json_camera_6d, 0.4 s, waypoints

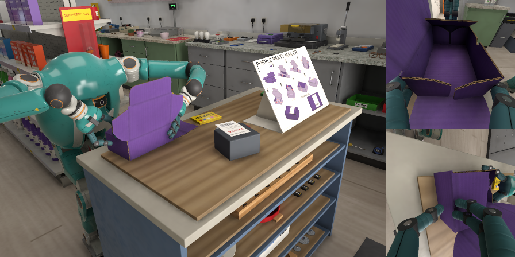R -278 29 1013, 47 52 71, 53 -81 25, 17, tips 0 -22 146, 12 16 143, -12 10 142. L -135 2 1160, -59 74 -32, -69 -26 67, 126, tips 0 77 144, 12 -75 145, -12 -72 146. Base. Camera 513, -5 -91 -41
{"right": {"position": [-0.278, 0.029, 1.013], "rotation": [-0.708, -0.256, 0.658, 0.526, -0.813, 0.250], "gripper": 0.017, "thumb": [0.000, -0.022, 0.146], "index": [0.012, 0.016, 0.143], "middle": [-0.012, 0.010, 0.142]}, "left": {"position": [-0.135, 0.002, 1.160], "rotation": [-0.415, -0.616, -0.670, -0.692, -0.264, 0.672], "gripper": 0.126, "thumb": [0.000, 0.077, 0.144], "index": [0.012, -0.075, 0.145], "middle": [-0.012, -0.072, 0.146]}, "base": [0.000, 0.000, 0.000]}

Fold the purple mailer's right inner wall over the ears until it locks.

{"right": {"position": [-0.268, 0.045, 1.029], "rotation": [-0.701, -0.262, 0.664, 0.655, -0.605, 0.453], "gripper": 0.030, "thumb": [0.000, -0.022, 0.146], "index": [0.012, 0.013, 0.146], "middle": [-0.012, 0.038, 0.150]}, "left": {"position": [-0.135, 0.004, 1.159], "rotation": [-0.414, -0.617, -0.669, -0.694, -0.262, 0.671], "gripper": 0.123, "thumb": [0.000, 0.074, 0.146], "index": [0.012, -0.071, 0.148], "middle": [-0.012, -0.072, 0.148]}, "base": [0.000, 0.000, 0.000]}
